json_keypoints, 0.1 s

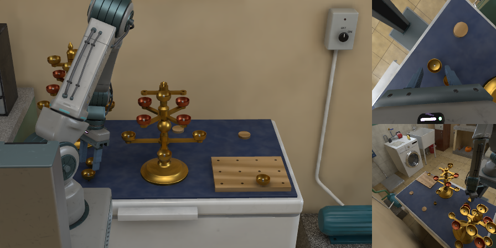R 393 -39 78, -15 15 -98, 72 69 0, 55. Base. Camera -1047 -278 1019, 87 -4 -49, -4 -100 1
{"arm": {"points": [410.6, -57.4, 195.8, 365.5, -65.6, 78.6, 420.0, -13.3, 78.3]}, "base": [0.0, 0.0, 0.000]}

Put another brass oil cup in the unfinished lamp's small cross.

{"arm": {"points": [407.2, -52.5, 171.7, 362.2, -60.5, 54.5, 416.6, -8.3, 54.3]}, "base": [0.1, 0.0, 0.000]}
